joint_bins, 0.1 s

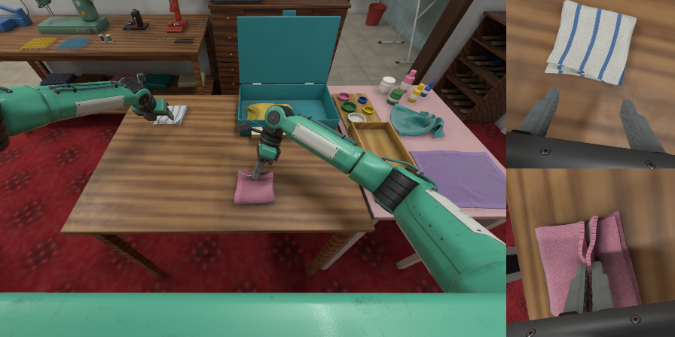R joints 56 17 -64 76 87 -94 -34, 569 -7 40, -41 34 -85, 90 1 -43, 5. L joints 91 37 -118 62 85 -38 35, 834 370 75, 51 1 -86, 1 -100 0, 71. Torso joints 630. Base. Head 0 52. Camera 132 1 634, 62 0 -79, 0 -100 0

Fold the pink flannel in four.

128 127 128 126 128 128 127 0 128 128 128 128 128 128 128 164 128 128 128 128 128 128
